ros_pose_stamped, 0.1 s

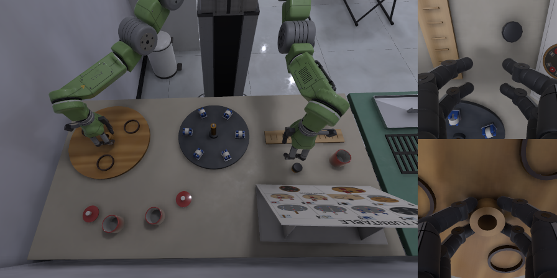R 460 -518 31, 0 0 -100, -96 -28 0, 23, tips 19 -19 147, 18 20 147, -18 21 147, -18 -21 147. L 550 199 104, 0 0 -100, 100 -7 0, 36, tips 18 26 147, 18 -26 147, -18 -26 147, -18 25 146. Base. Camera 829 -74 774, -43 -3 -90, 0 100 -3
right_pose: {position: {x: 0.4596, y: -0.5183, z: 0.0310}, orientation: {x: 0.800, y: -0.600, z: 0.000, w: 0.000}}
right_gripper: {position: 0.0228}
right_thumb: {thumb_x: 0.0186, thumb_y: -0.0192, thumb_z: 0.1474}
right_index: {index_x: 0.0184, index_y: 0.0196, index_z: 0.1473}
right_middle: {middle_x: -0.0184, middle_y: 0.0209, middle_z: 0.1469}
right_ring: {ring_x: -0.0184, ring_y: -0.0206, ring_z: 0.1468}
left_pose: {position: {x: 0.5502, y: 0.1987, z: 0.1038}, orientation: {x: 0.733, y: 0.680, z: -0.002, w: 0.000}}
left_gripper: {position: 0.0355}
left_thumb: {thumb_x: 0.0184, thumb_y: 0.0257, thumb_z: 0.1466}
left_index: {index_x: 0.0184, index_y: -0.0258, index_z: 0.1466}
left_middle: {middle_x: -0.0184, middle_y: -0.0259, middle_z: 0.1465}
left_ring: {ring_x: -0.0184, ring_y: 0.0253, ring_z: 0.1461}
base: {forward: 0.0000, left: 0.0000, turn_left: 0.000}

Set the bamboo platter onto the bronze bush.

right_pose: {position: {x: 0.4592, y: -0.5181, z: 0.0305}, orientation: {x: 0.800, y: -0.600, z: 0.000, w: 0.001}}
right_gripper: {position: 0.0054}
right_thumb: {thumb_x: 0.0186, thumb_y: -0.0091, thumb_z: 0.1434}
right_index: {index_x: 0.0184, index_y: 0.0046, index_z: 0.1415}
right_middle: {middle_x: -0.0184, middle_y: 0.0070, middle_z: 0.1419}
right_ring: {ring_x: -0.0184, ring_y: -0.0067, ring_z: 0.1418}
left_pose: {position: {x: 0.5502, y: 0.1988, z: 0.1038}, orientation: {x: 0.733, y: 0.681, z: -0.002, w: 0.001}}
left_gripper: {position: 0.0358}
left_thumb: {thumb_x: 0.0184, thumb_y: 0.0259, thumb_z: 0.1465}
left_index: {index_x: 0.0184, index_y: -0.0264, index_z: 0.1465}
left_middle: {middle_x: -0.0184, middle_y: -0.0256, middle_z: 0.1467}
left_ring: {ring_x: -0.0184, ring_y: 0.0256, ring_z: 0.1462}
